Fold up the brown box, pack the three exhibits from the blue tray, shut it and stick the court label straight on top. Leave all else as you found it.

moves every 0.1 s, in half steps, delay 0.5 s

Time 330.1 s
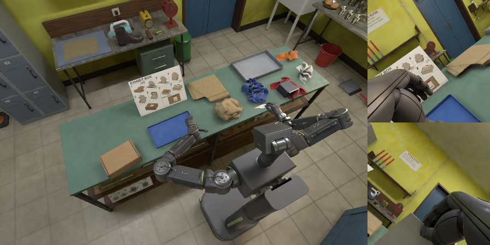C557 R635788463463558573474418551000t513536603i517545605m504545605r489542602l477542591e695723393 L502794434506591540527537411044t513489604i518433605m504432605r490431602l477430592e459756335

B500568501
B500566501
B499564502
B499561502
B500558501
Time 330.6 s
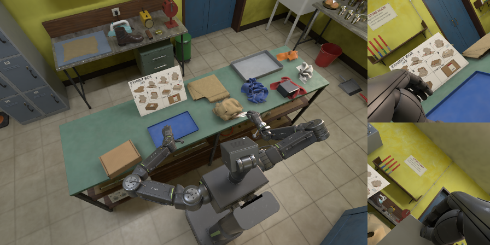C557 R598788445463558573474418551000t512536604i517544605m504545605r489541602l477542591e658723376 L464794415506592540527537411044t513489604i518433605m504432605r490431602l477430592e422756316

B500555501
B500551501
B500547501
B500542501
B499538501
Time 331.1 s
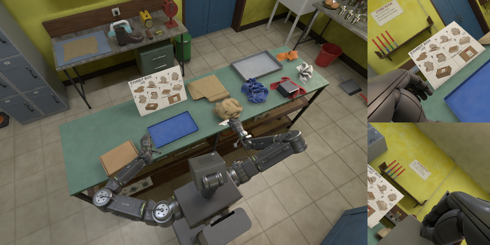C557 R565788429462558573473418551000t512536604i518544605m504545605r489540602l477542591e625723360 L432794398505591540528537411044t513489604i518433605m504432605r490431602l477430592e390756299

B499533501
B500529501
B500524501
B500518500
B500513500
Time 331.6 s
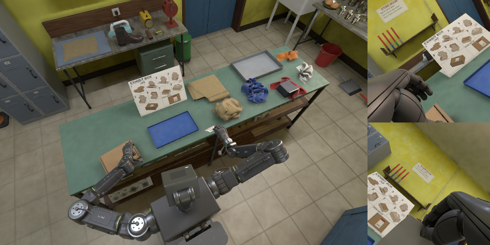C557 R540788417462558572473418551000t512536604i518544605m504545605r489540602l477542591e601723348 L407794386505591540528537412044t513489604i518433605m504432605r490431602l477430592e366756287

B500508500
hold
hold
R497500499 Ll500501500
R472500494 L496500500497500499500m500501500r500501500
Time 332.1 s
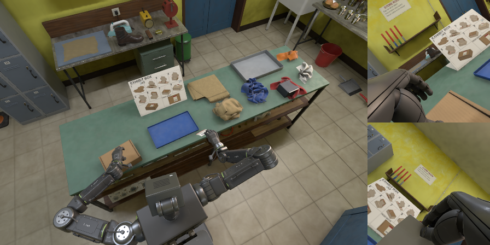C557 R526788410462558572473418551000t512536604i518544605m504545605r489540602l477542591e587723342 L393794378505591540529537412044t513489604i518433605m504432605r490431602l477430592e353756279

R438498489 L487500500496498500500t500498500i500502500m500502500r500503500l500502500
R402500485500498500500 L476502501491496500500t500495500i500503500m500501500
R375500484 L471504501488496499500t500498500i500502500m500502500l500502500
R359500480500496500500 L468504503486494498500t500495500i500503500r500501500
R351498478 L468502503484494499500t501489498i500506499m500504499r500502500l500502500
